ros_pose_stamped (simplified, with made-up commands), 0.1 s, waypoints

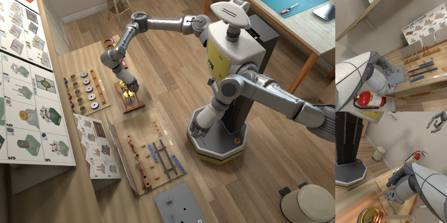R 598 -159 1034, 1 1 -100, -44 90 0, 16, tips 16 34 135, 26 66 135, 7 67 136, -11 44 71. L 427 361 1254, 0 0 -100, -96 -27 0, 35, tips 14 -25 134, 26 -77 136, 7 -77 135, -11 -43 71. Base. Camera 657 691 2061, -15 -50 -85, -91 41 -8
right_pose: {position: {x: 0.5981, y: -0.1590, z: 1.0338}, orientation: {x: -0.226, y: 0.974, z: 0.002, w: 0.006}}
right_gripper: {position: 0.0160}
right_thumb: {thumb_x: 0.0158, thumb_y: 0.0344, thumb_z: 0.1346}
right_index: {index_x: 0.0261, index_y: 0.0662, index_z: 0.1354}
right_middle: {middle_x: 0.0072, middle_y: 0.0669, middle_z: 0.1355}
right_ring: {ring_x: -0.0106, ring_y: 0.0437, ring_z: 0.0708}
left_pose: {position: {x: 0.4267, y: 0.3614, z: 1.2543}, orientation: {x: 0.795, y: -0.606, z: 0.002, w: 0.000}}
left_gripper: {position: 0.0354}
left_thumb: {thumb_x: 0.0144, thumb_y: -0.0251, thumb_z: 0.1343}
left_index: {index_x: 0.0258, index_y: -0.0768, index_z: 0.1357}
left_middle: {middle_x: 0.0073, middle_y: -0.0767, middle_z: 0.1352}
left_ring: {ring_x: -0.0107, ring_y: -0.0434, ring_z: 0.0712}
base: {forward: 0.0000, left: 0.0000, turn_left: 0.000}

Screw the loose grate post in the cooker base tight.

right_pose: {position: {x: 0.5970, y: -0.1585, z: 1.0338}, orientation: {x: -0.493, y: 0.870, z: 0.001, w: 0.001}}
right_gripper: {position: 0.0154}
right_thumb: {thumb_x: 0.0163, thumb_y: 0.0341, thumb_z: 0.1337}
right_index: {index_x: 0.0261, index_y: 0.0657, index_z: 0.1354}
right_middle: {middle_x: 0.0072, middle_y: 0.0668, middle_z: 0.1356}
right_ring: {ring_x: -0.0106, ring_y: 0.0437, ring_z: 0.0709}
left_pose: {position: {x: 0.4259, y: 0.3617, z: 1.2548}, orientation: {x: 0.795, y: -0.606, z: 0.003, w: 0.001}}
left_gripper: {position: 0.0351}
left_thumb: {thumb_x: 0.0138, thumb_y: -0.0251, thumb_z: 0.1343}
left_index: {index_x: 0.0258, index_y: -0.0759, index_z: 0.1356}
left_ring: {ring_x: -0.0106, ring_y: -0.0434, ring_z: 0.0713}
base: {forward: 0.0006, left: -0.0001, turn_left: 0.000}
